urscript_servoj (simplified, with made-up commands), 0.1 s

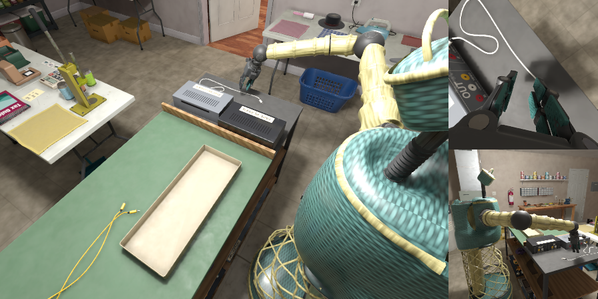R joints 119 68 48 94 -84 -56 73, 794 -551 77, 32 6 -95, -72 -63 -29, 35. Torso joints 638. Base. Camera 192 474 919, 37 -51 -78, -80 -59 0
servoj([2.0739, 1.1887, 0.8338, 1.6396, -1.4683, -0.9716, 1.2670])
rq_move(176)
set_torso([0.638])
set_base([0.000, 0.000, 0.0000])

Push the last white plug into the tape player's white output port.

servoj([2.0531, 1.1860, 0.8536, 1.5797, -1.2967, -1.1784, 1.0109])
set_torso([0.639])
set_base([0.000, 0.000, 0.0002])
